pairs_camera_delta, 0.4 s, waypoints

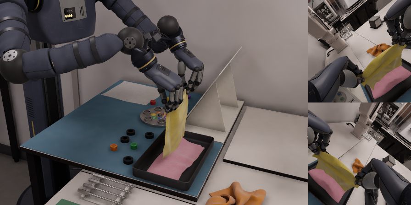R 44 7 1013, 2 85 52, 97 12 -22, 0, tips 14 37 126, 21 51 126, 3 52 126, -13 47 121, -28 49 109. L 111 -43 1162, -7 94 33, -84 -24 50, 0, tips 15 -38 125, 21 -50 126, 4 -48 126, -13 -47 121, -28 -49 109. Base. Camera 670, 2 -91 -41

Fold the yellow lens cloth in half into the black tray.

R: position x=+0 y=-4 z=-2 thumb thumb_x=+2 thumb_y=+19 thumb_z=-6 index index_x=+0 index_y=-9 index_z=-3 middle middle_x=+1 middle_y=-5 middle_z=-2 ring ring_x=+0 ring_y=+0 ring_z=+0 little little_x=+0 little_y=+0 little_z=+0 | L: position x=+0 y=-3 z=-2 grip=+1 thumb thumb_x=+2 thumb_y=-16 thumb_z=-6 index index_x=-1 index_y=+9 index_z=-3 middle middle_x=+0 middle_y=+4 middle_z=-2 ring ring_x=+0 ring_y=+0 ring_z=+0 little little_x=+0 little_y=-1 little_z=+0
